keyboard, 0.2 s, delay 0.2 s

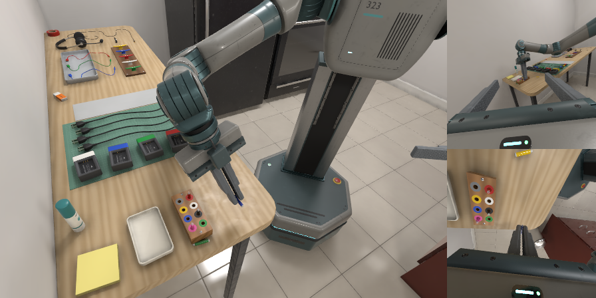R 52 444 316, 42 90 -12, 78 -29 56, 6. L 399 299 268, -99 7 13, 14 8 99, 128. Camera 514, 4 69 73, 100 -6 0

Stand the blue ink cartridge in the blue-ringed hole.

R> a17 r1 s2 i6 e17 l3 x6
